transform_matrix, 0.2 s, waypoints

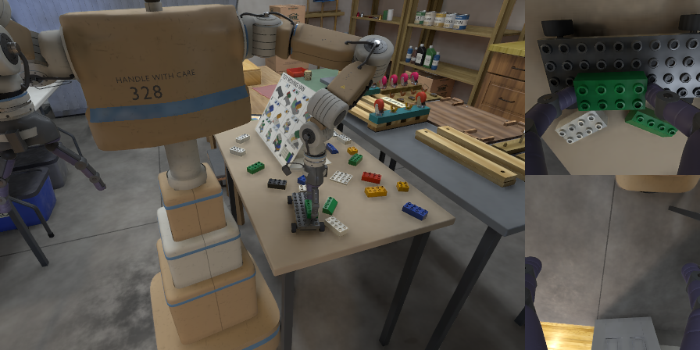R 318 -260 307, 0 0 -100, 0 100 0, 126, tips 0 -74 146, 0 74 147. L 276 307 52, 1 0 -100, -92 38 -1, 58, tips 0 36 145, 0 -39 146. Base. Camera 851 -81 604, -78 32 -54, 40 92 -3
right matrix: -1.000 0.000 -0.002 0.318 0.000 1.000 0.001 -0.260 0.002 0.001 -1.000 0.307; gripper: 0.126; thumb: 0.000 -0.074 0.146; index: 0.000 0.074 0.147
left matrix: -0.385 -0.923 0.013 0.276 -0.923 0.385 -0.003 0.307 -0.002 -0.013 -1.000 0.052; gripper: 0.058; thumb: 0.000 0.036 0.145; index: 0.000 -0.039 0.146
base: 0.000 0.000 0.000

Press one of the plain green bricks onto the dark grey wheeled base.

right matrix: -1.000 0.000 0.000 0.318 0.000 1.000 0.001 -0.260 0.000 0.001 -1.000 0.307
left matrix: -0.385 -0.923 0.012 0.276 -0.923 0.385 -0.002 0.307 -0.002 -0.011 -1.000 0.054; gripper: 0.065; thumb: 0.000 0.042 0.145; index: 0.000 -0.043 0.146
